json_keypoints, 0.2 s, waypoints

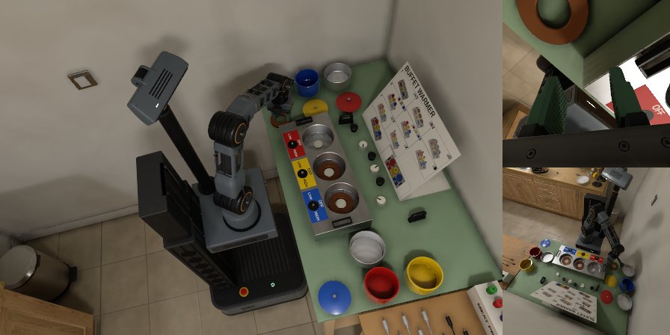R 321 317 976, -1 -1 -100, 88 -48 0, 46. Base. Camera 221 -650 2240, -5 51 -86, 97 -20 -17
{"arm": {"points": [321.7, 317.8, 1095.7, 292.0, 332.6, 975.8, 349.7, 300.7, 975.7]}, "base": [0.0, 0.0, 0.000]}

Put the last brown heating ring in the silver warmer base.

{"arm": {"points": [305.3, 363.2, 1064.6, 275.4, 378.8, 944.9, 333.1, 346.9, 944.4]}}
